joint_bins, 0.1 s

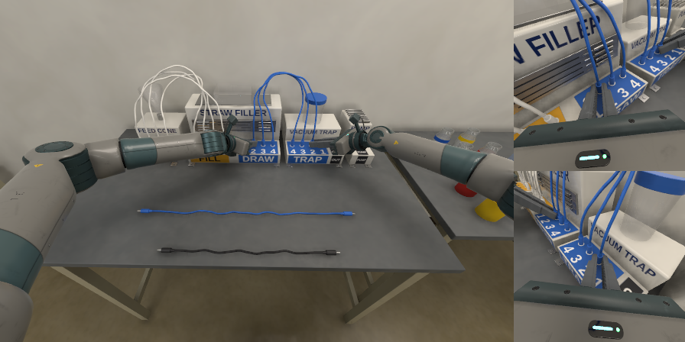R joints 76 46 -89 78 -66 22 -37, 839 -221 67, 61 61 -51, 71 -70 0, 12. L joints 78 29 -95 88 -150 33 60, 838 33 68, 73 -46 -51, -53 -85 0, 12. Torso joints 700. Base. Camera 142 1 569, 72 1 -69, 2 -100 0

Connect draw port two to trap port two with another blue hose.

128 128 128 128 128 128 128 0 128 128 128 128 128 128 128 0 128 128 128 128
